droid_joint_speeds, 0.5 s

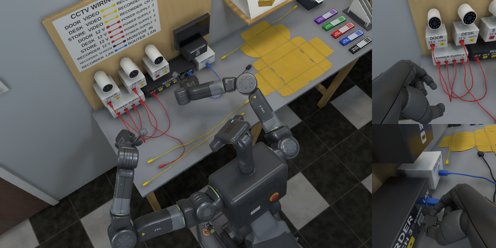R joints 127 8 -116 76 -117 95 -6, 716 -111 843, 71 -2 -71, -4 -100 0, 7, tips 15 31 124, 15 62 125, 7 44 67, -10 41 60, -21 41 54. L joints 153 75 -86 112 -78 87 -115, 465 298 1055, 11 -46 -88, -97 -24 0, 17, tips 15 -25 124, 15 -70 125, 6 -43 74, -10 -40 66, -21 -39 59. Torso joints 99. Base. Camera -116 401 2246, 39 -23 -89, -56 -83 -3

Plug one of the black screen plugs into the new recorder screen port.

[-0.07, -0.08, 0.09, -0.30, 0.12, 0.03, 0.07, 1.00, 0.007, 0.044, -0.019, 0.010, -0.042, -0.021, 0.000, 0.001, -0.007, 0.000, 0.002, -0.006, 0.000, 0.001, -0.004, 0.00, 0.00, 0.00, -0.01, 0.00, 0.00, 0.00, 0.83, 0.000, 0.000, 0.000, 0.000, 0.000, 0.000, 0.000, 0.000, 0.000, 0.000, 0.000, 0.000, 0.000, 0.000, 0.000, 0.000, 0.000, 0.000, 0.000]
